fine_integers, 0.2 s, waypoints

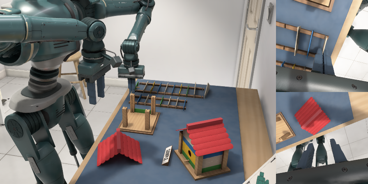R 357 -211 1079, 0 0 -100, 0 -100 0, 40. L 283 208 896, 2 0 -100, -98 -21 -2, 1. Base. Camera 813 -945 1513, -36 82 -44, 92 39 -1
35666,-21066,107947,31412,1,-13,3981,28336,20762,89650,-24390,19622,-165,93,0,0,0

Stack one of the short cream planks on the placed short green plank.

35664,-21068,107947,31417,4,-5,3981,28271,20809,91977,-25633,17947,-143,0,-14,9,1
